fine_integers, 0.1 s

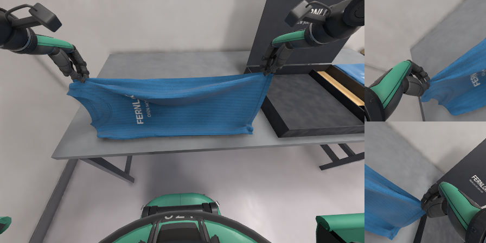R 499 -303 228, 1 0 -100, 100 1 1, 0, tips 16 45 122, 21 58 125, 4 57 125, -12 53 122, -28 55 109. L 488 291 227, 0 1 -100, -100 -2 0, 0, tips 16 -43 122, 22 -58 125, 4 -58 125, -13 -52 122, -28 -55 109. Base. Camera 145 -4 459, 58 -3 -81, -5 -100 1
49941,-30279,22840,22032,22361,83,0,1617,4454,12161,2055,5800,12502,390,5735,12452,-1235,5297,12195,-2787,5482,10945,48825,29110,22715,-22403,21942,130,0,1636,-4298,12234,2164,-5814,12531,392,-5768,12506,-1255,-5228,12188,-2772,-5468,10948,0,0,0

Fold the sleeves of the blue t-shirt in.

47922,-30304,24121,22043,22408,28,0,1827,6150,11361,1995,4487,11993,436,5095,12169,-1236,5357,12195,-2770,5548,10945,46814,29009,24041,-22427,21981,147,0,1790,-6189,11331,2044,-4469,12014,431,-5086,12208,-1253,-5289,12180,-2767,-5464,10949,3,-1,0
